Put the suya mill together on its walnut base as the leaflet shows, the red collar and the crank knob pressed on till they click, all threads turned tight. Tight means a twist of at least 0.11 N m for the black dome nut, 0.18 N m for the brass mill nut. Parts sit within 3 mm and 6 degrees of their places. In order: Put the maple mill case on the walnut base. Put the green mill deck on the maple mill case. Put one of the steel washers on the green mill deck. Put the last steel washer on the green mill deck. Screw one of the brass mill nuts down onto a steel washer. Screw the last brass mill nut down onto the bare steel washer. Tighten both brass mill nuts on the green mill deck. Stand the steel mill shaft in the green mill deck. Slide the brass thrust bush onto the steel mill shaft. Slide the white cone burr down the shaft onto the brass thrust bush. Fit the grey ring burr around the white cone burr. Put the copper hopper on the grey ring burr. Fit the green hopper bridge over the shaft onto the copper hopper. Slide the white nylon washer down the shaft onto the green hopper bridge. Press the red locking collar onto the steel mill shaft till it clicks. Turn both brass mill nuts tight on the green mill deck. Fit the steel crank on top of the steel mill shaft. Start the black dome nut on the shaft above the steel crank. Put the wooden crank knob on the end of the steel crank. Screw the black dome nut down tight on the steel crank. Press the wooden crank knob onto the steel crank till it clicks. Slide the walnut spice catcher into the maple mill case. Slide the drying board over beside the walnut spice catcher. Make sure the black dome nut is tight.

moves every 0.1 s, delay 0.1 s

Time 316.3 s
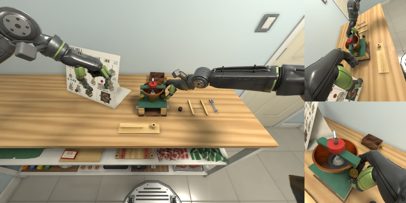C546 R516601355455588487474501596023t516530623i523567624m506568624r490541564l479539558e603537293 L449564328500600499409499458040t515481624i524426625m507426625r490460566l479461560e378543271 E500546

R501499500500501500500t503530487i498484495m500485495r500500497l501501498
R501499499500506500500i498484495r500500497l501501498
R501499499500511500500r500500497l500501498
R501499498500513500500l500500498e496493501
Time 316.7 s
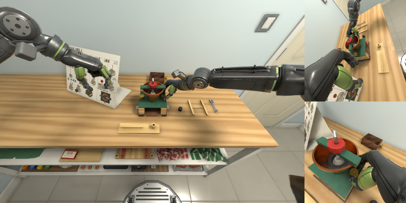C546 R516601354454588489477501597019t515532623i523565624m506566623r490541560l479540555e603536293 L449564328500600499409499458040t515481624i524426625m507426625r490460566l479461560e378544271 E500546

R501500498500513500500t505530486m499485494r500501497l500500498
R501500499500513500500
R501500499500514500500
R500500499500514500500t507529487i498483494r499501499l500501499
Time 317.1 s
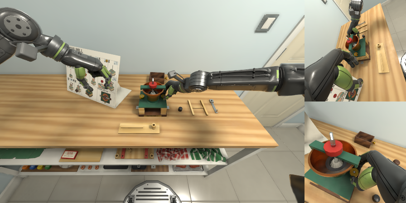C546 R516602354453588498496501600019t513532622i523566625m506566624r490541557l479540552e602535293 L449564328500600499409499458040t515481624i524426625m507426625r490460566l479461560e378544271 E500546

R500500499500513500500
R500500500500508500500
R500500500t509529487i497483494r500501499
hold
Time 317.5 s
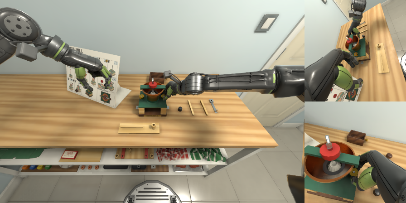C546 R516602354454588506513501599017t511533622i524565624m506565623r490542556l478541552e601536295 L449564328500600499409499458040t515481624i524426625m507426625r490460566l479461560e378544271 E500546

hold
R500500500500504500500t512536481i497479492m499482492
R500500500500508500500t512537480i496478492m499481492
R500500499500510500500t512538479i496478491
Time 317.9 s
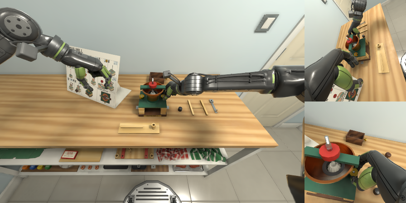C546 R516602354454589507517501599017t512533622i525565625m505565623r490543556l478541551e601536295 L449564328500600499409499458040t515481624i524426625m507426625r490460566l479461560e378544271 E500546

R499500500500509500500t513538479
R499500500500507500500m500482491
R501499499500499500500
hold
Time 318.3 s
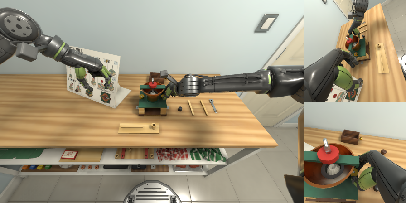C546 R516601354455589512527500596016t510534622i524565625m505565624r490543556l478541551e599537296 L449564328500600499409499458040t515481624i524426625m507426625r490460566l479461560e378544271 E500546

Rt515537479i496477490m500481491
hold
hold
Rt511528488i496483494m501487495
Rt503509498i499495499m500496499
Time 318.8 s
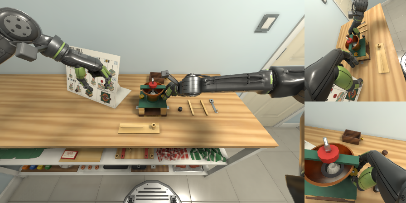C546 R516601354455589510524501597016t512534622i525565625m505564624r490543556l478541551e600537295 L449564328500600499409499458040t515481624i524426625m507426625r490460566l479461560e378544271 E500546

R499499500t498499500i500501500m500502500
Rt499498500i500503500m499504500
Rt500495499i500505499m500506500r500500501
Rt502489501i500509500m501511501r500499502l500499504
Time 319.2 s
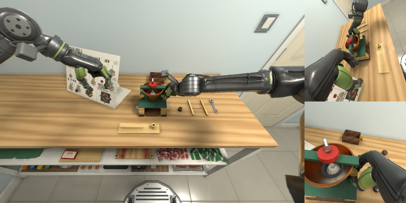C546 R516601354455589510524501597021t511530623i525567625m505566624r490543556l478541551e600537295 L449564328500600499409499458040t515481624i524426625m507426625r490460566l479461560e378544271 E500546

Rt503488501i499506500m501511501r500498506l500499503
Rt503493502m502510502r500499504l501497504
Rm501507501l501498503
Rm501505501r500498503l501499503
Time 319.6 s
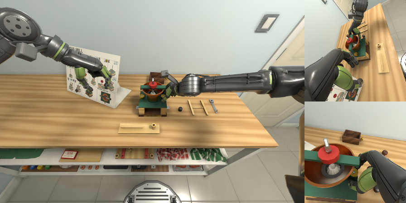C546 R516601354455589511524501597042t514519624i524575625m506577625r490541561l478540555e600537295 L449565328500600499409499458040t515481624i524426625m507426625r490460566l479461560e378544271 E500546

Rr500498503
Rm500501501r500499503l500500502
hold
R503497499m500500501r500501502
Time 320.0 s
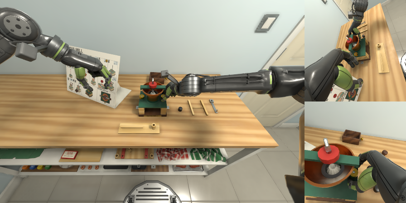C546 R516601354455589511524501597044t515519624i524574625m507580625r490539564l479539558e600537295 L449564328500600499409499458040t515481624i524426625m507426625r490460566l479461560e378544271 E500546

R510486497m500499501l500501501
R519477497500501500500m499497500
R526480499500505498500m499494499e512487486
R530490501499511496500e508489490
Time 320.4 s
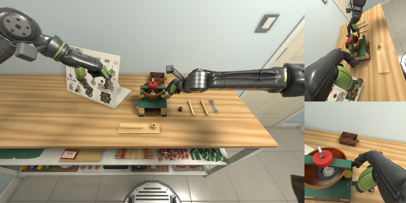C546 R522595354456589512526500597043t515519624i524575625m506578626r490540566l478539560e604535292 L449565328500600499409499458040t515481624i524426625m507426625r490460566l479461560e378544270 E500546

R533498503497518494500e502493496
R537503505496523493500e498495500
R541506507496524493500e495496502
R544507508496524493500e496497502
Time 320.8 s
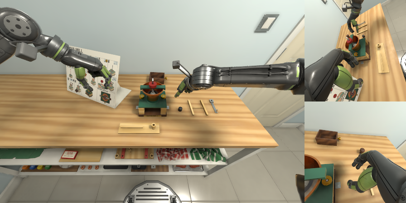C546 R538595356468593518552501585041t515519624i524575625m506575625r490540566l478539560e605531289 L449564328500600499409499458040t515481624i524426625m507426625r490460566l479461560e378544271 E500546

R546507508495525493500
R546507507494525493500
R545507508493524494500
R545506509493524495500e493501506
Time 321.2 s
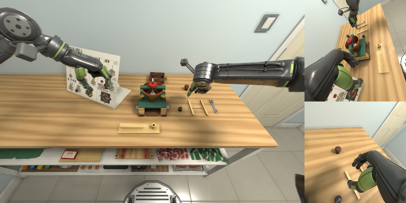C546 R558599360485597519580501560041t515519624i524575625m506575625r490540566l478539560e604531290 L449565328500600499409499458040t515481624i524426625m507426625r490460566l479461560e378544271 E500546

R546507508492525496500e491502508
R546506508492525496500e491506509
R546507509492524497500e490508510
R543507509492523498500
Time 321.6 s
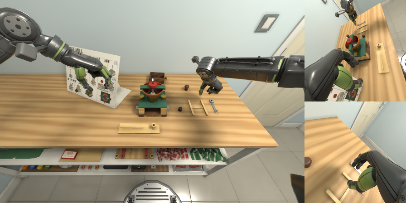C546 R579602364497599510597501526041t515519624i524575625m506575625r490540566l478539560e601532293 L449565328500600499409499458040t515481624i524426625m507426625r490460566l479461560e378544271 E500546

R532504506493521498500
R522504504494518499500
R518509503497511499500
R516516502
